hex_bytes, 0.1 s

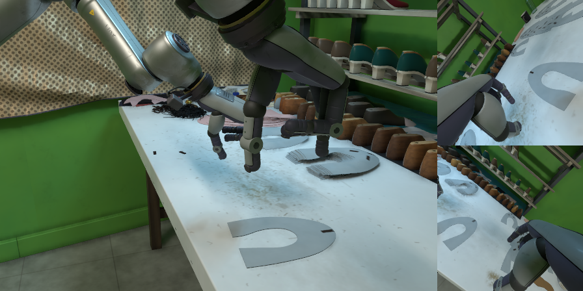R 85 164 437, 0 100 0, 92 0 38, 51, tips 17 2 137, 27 101 139, 5 37 99, -11 31 88. L 38 306 818, 9 97 21, -99 7 8, 18, tips 16 -23 137, 25 -79 138, 5 -36 99, -11 -31 88. Camera 435, 0 33 94, 100 0 0

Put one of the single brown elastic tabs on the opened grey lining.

91B82C8628037FD7E4A4D8008277BF7FC7D77B98008008008008008006FD8AA7FB7F081479CD47800800800800800800800800800800800800
